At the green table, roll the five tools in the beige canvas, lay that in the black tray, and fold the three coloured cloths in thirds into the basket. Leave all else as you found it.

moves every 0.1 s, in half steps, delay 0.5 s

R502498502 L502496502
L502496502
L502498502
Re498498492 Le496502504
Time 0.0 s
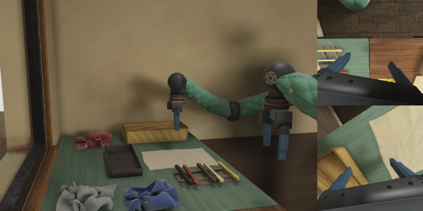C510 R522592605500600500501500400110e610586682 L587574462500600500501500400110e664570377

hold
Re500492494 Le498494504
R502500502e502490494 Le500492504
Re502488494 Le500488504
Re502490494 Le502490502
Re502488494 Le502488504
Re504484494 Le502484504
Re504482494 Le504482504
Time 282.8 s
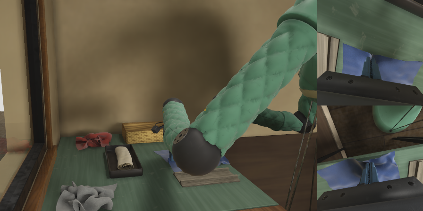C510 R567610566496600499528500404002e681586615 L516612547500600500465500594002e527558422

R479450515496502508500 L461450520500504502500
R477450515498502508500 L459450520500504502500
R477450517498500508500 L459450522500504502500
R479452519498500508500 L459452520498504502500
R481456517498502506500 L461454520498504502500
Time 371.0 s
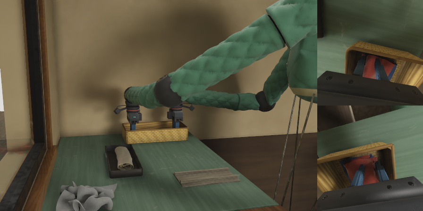C510 R523612640500600500524500403040e648567660 L467612626500600500476500597033e515534510

hold
hold
R502488498502500502500 L502486498502500500500
R502478498 L502476498504500500500
R502470498502500504500 L502470496504500500500
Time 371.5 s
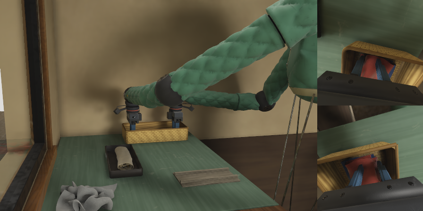C510 R523612642500600500524500403040e648567660 L467612627500600499476501597033e515534512

R500466498502500506500 L502468496504500500500
R502466498502500508500 L502466498504500502500
R502466498502500508500 L502466498504500502500
R500464496502500508500 L502464496504500500500
R498462494502500508500 L502462492504500500500
R497460488500500510500 L503460488504500502500
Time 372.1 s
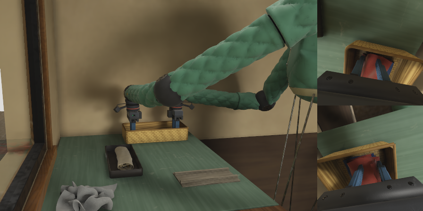C510 R523608642498600501524502403040e649566662 L467608627500600502476498597033e514533509

R495458484501500512500 L505458486506500502500
R493456480501500514500 L507454484
R491454478501500514500 L507454480504500500500
R491452476501500516500 L509452480506500500500
R491452476499498516500 L507454476
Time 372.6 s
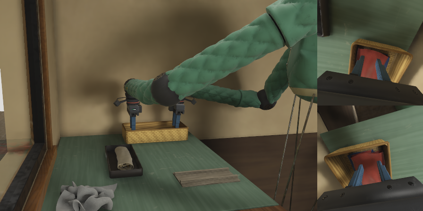C510 R523599641490599503524505403040e651565663 L467599626499600505476495597033e511532504

R495470484498498510500 L507468484504500500500
R500488492500500504500
L502498498500500500500
hold
hold
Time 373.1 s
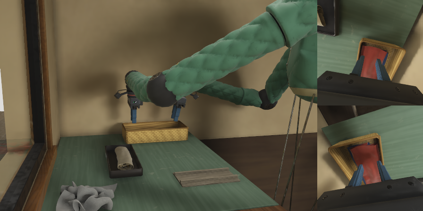C510 R520588636478597503523509403040e652565663 L469588622498599510476490597033e508531495

R502496498 L502496498
hold
hold
L502496498
hold
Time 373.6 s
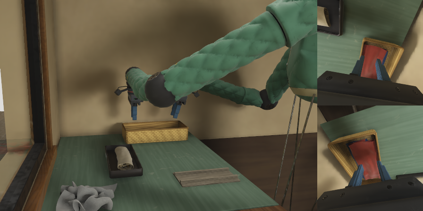C510 R520586635475597503523509403040e652566663 L469586621498599510476489596033e508531494

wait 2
R502498498498508500500 L502498498500490500500
R502500496496518498500 L502500496500480498503
R502500496494522496500 L504502496500476498500
R502500496494522496500 L502502496498476498504
R504500498496520498500 L502500498498478498500
R504500498496520498500 L502500498500478498500e505498520
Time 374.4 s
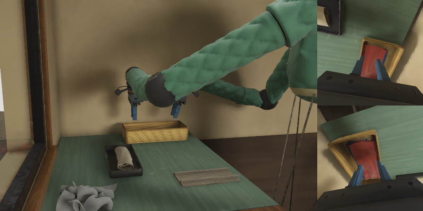C510 R520586635475597503521508403040e652566663 L469586621497599510474489596033e508531494

R502500498496520496500 L504500496500478498500
R502502496496522496500 L502500496500476498500
R504502496496522496500 L502502498500478496500
R504502496496520498503 L502500498498478498503
R502502498496520498500 L502500498498478498500
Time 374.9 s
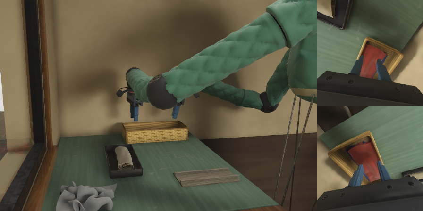C510 R521587635478597502502503400040e651569659 L470587621498600509454491588037e509533495

R502502498496520496500 L502500498500480498500
R502500496498520496500 L502502496500480498500
R502500496498518498500 L504502496498480498500
R504500496496518498500 L504502496498480498500
R504500498496520498500 L502500498500478500500
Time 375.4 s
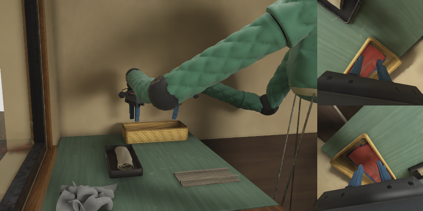C510 R521588635481598502483499401043e650572654 L470588621498600507436493577040e510534496

R504504498496528496500 L502504496500472500503
R504506496496534494500 L502504496498466498500
R504508494496536494500 L502506496498462496500
R504508496496536494500 L504508498498462498500
R504508496496536494500 L504508498498464498500
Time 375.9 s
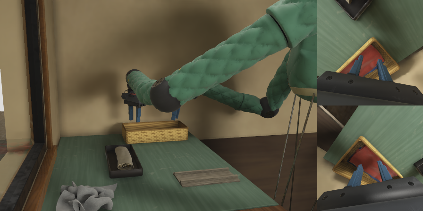C510 R521589634484599502466496406043e649575650 L470589621498600506423495564040e512536497

R504506498496534494500 L504506498498466498500
R504506494496534496500 L504506496498468498500
R504506496498534496500 L502508496498468500500
R504508496498532494500 L502508496498468500500
R504510496498532494500 L504510496498468498500
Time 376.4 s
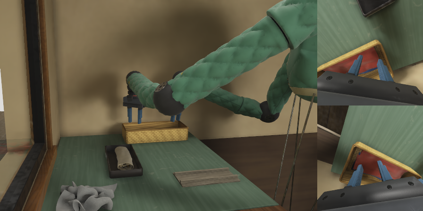C510 R522592634489599502438495422043e647580641 L471592620499600504407498536043e515540499

R504510496498532494500 L504510496498470498500
R504508496498530496500 L504508498500472500500
R504508496500530496500 L504508498500472500500
R504510496500530496500 L502510496498474500500
R502510496500528494500 L502510496498474500500
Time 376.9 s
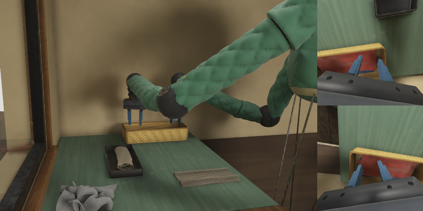C510 R523595634494600501417496444043e645584632 L471595620499600502400499507043e518543501

R502510496500526496500 L504510496498476500500
R502506496500516498500
R504500496500506498500 L502498498500496500500
R502496498
hold
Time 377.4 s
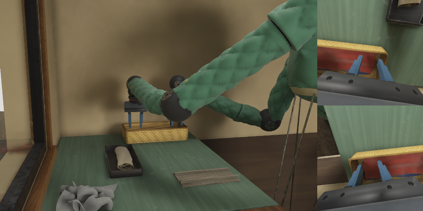C510 R523598633499600500405499469043e642587624 L471598620500600500402500482043e521546503

hold
R500502498 L500502498
R502506498 L500506498
R502510498 L502508498
R502508498 L502508496
R500508498 L502508496e499494512
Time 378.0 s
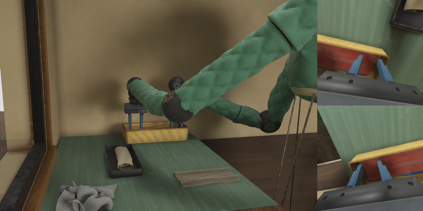C510 R524599633500600500403500476043e642587622 L472599620500600500403500476043e522547503

R500508496 L502508498
R500508496 L500508498
R502508498 L500510498
R502508498 L500508498
R502508498 L502508498
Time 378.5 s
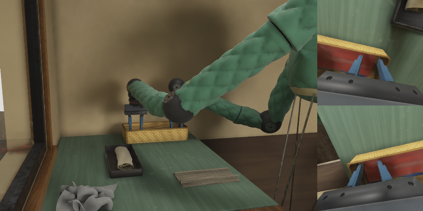C510 R524602633501600500403501476043e643588622 L472602620500600500403500476043e522547503

R500508498 L502508498
R500510498 L502508496
R500510498500498502500 L502508498
R502510498 L502510498
R502508498 L502508498
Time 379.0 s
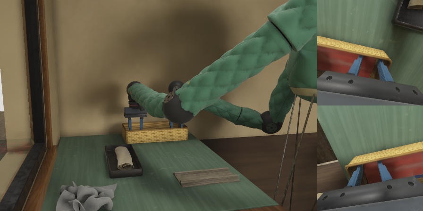C510 R524605633501600500403500476043e644588621 L471605620500600500403500476043e522547504

R502508498 L502508498
R502508498 L502508498
R502510498 L502510498
R500508498 L500508496
R500508498 L502508496
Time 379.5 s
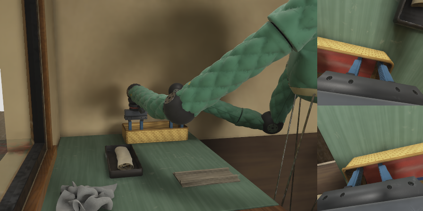C510 R524608633500600500403500475043e645589621 L472608620500600500403500476043e523548504

R500508496 L502508498
R502510496 L502508498502500500500
R502508498 L500508498
R502506498 L500506496
hold
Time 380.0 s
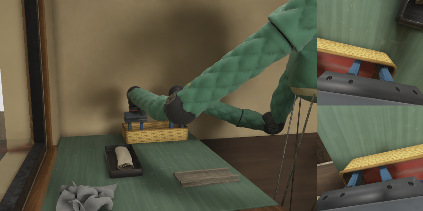C510 R524611633500600500403500475043e645589620 L471611620500600500403500476043e524549504

hold
hold
hold
R500502500 L500504498
R500510500 L500510498
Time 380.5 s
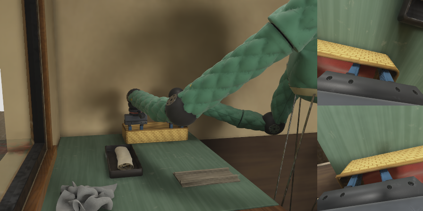C510 R524614633500600500403500475043e646589620 L472614620500600500403500476043e525550504

R502510498 L502512498
R502506496 L502508498
R502506498 L502508496
hold
L502506498
hold
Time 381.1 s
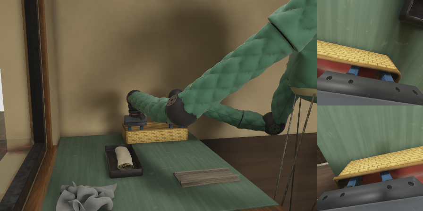C510 R524615633500600500403500475043e646589620 L471615620500600500403500476043e525550505

hold
hold
R502504498
R502502496500500500496 L502504496500500500496
hold
R500504498500500500496 L502504496500500500496
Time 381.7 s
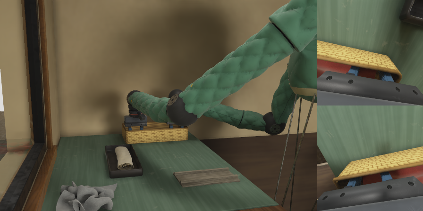C510 R524615633500600500403500475043e646589620 L471615620500600500403500476043e525550505

R502504498500500502497 L502504496500500500497
hold
R502502498
R502504498500500500496 L500504496500500500496
hold
L500506496500500500497
hold
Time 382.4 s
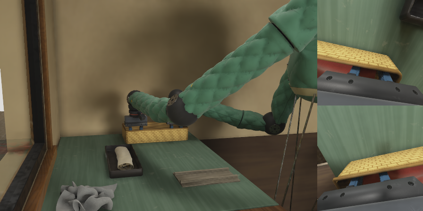C510 R524615633499600500403500475036e646589620 L472615620500600500403500476037e525550505

L502504496
hold
hold
L500506496
hold
